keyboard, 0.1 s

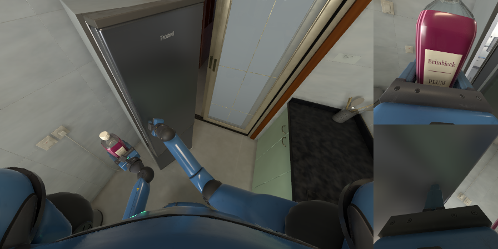R -219 603 475, -57 45 69, -20 74 -64, 0. L -363 595 296, -79 2 61, 61 0 79, 73. Base. Head 2 53. Camera 915, 0 80 61, 100 0 0

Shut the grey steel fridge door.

R> a12 f1 w8 L> x4
